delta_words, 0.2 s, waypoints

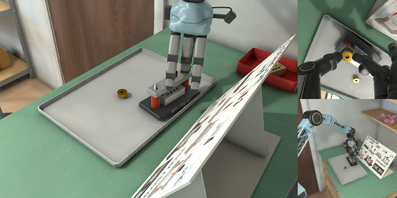R 101 435 691, -1 100 0, -19 0 -98, 21, tips 0 -23 175, 30 98 175, 0 21 177, -30 99 175. Camera 538, 0 63 78, 100 0 0

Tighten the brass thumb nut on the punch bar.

R up 3 ccw 7 open 1t500499500i500500500m500501500r500502499
